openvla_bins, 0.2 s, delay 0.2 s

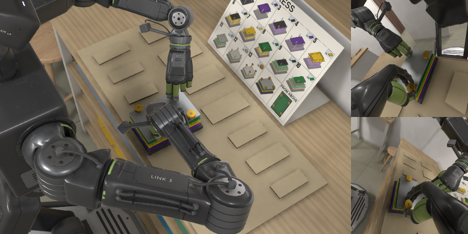R -56 42 1323, 0 59 81, -19 -79 57, 19, tips 12 31 124, 24 64 125, 6 65 125, -9 40 61, -20 40 55. L -5 -80 1409, 1 58 81, 7 -81 58, 18, tips 18 -31 124, 24 -65 125, 5 -64 125, -10 -41 61, -21 -40 55. Base. Camera 1191, 0 -58 -81

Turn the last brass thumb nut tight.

128 128 128 128 175 193 7 128 128 128 128 128 128 128 127 127 128 128 128 128 129 127 128 128 128 129 174 193 6 128 128 128 128 128 128 128 128 128 128 127 127 128 127 127 128 128 128
